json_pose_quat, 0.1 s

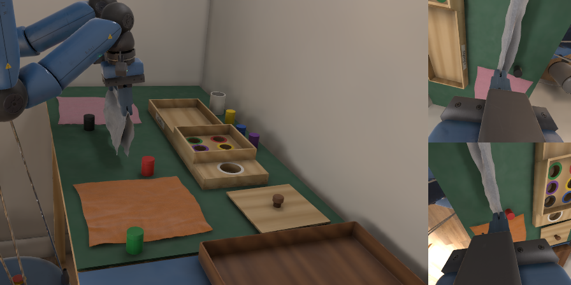R 370 -48 142, 13 1 -99, 99 2 13, 2. L 365 152 142, 13 0 -99, -99 -2 -13, 2. Base. Camera 163 -1177 563, 34 85 -39, 94 -33 11
{"right": {"position": [0.370, -0.048, 0.142], "rotation": [0.043, 0.698, 0.713, 0.046], "gripper": 0.002}, "left": {"position": [0.365, 0.152, 0.142], "rotation": [0.046, -0.713, 0.698, -0.048], "gripper": 0.002}, "base": [0.000, 0.000, 0.000]}

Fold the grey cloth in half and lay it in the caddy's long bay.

{"right": {"position": [0.382, -0.030, 0.162], "rotation": [0.070, 0.696, 0.711, 0.074]}, "left": {"position": [0.377, 0.170, 0.163], "rotation": [0.074, -0.710, 0.696, -0.075], "gripper": 0.000}}
